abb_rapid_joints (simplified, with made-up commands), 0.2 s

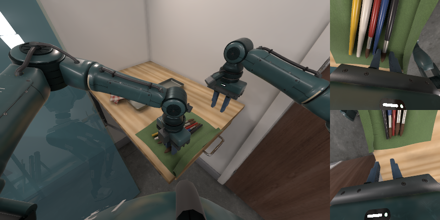R joints 82 28 -70 82 81 -105 -89, 526 -143 916, -1 0 -100, 64 77 0, 30. L joints 99 19 -107 110 94 -74 45, 367 25 835, -1 1 -100, -71 -71 0, 23. Torso joints 311. Base. Head 8 42. Camera 112 12 1246, 74 10 -67, 14 -99 0
T_ROB_R: MoveAbsJ [81.8,28.2,-70.4,82.0,80.6,-104.6,-88.9], v10, fine, tool0;
T_ROB_R: g_MoveTo 29.8;
T_ROB_L: MoveAbsJ [98.7,18.8,-107.1,110.1,93.6,-74.4,44.6], v10, fine, tool0;
T_ROB_L: g_MoveTo 23.2;
Set_torso [311.0];
Set_base [0.0,0.0,0.0];
Set_head [7.9,41.9];

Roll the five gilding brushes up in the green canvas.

T_ROB_L: MoveAbsJ [98.5,18.0,-106.9,108.6,93.8,-74.5,44.0], v40, fine, tool0;
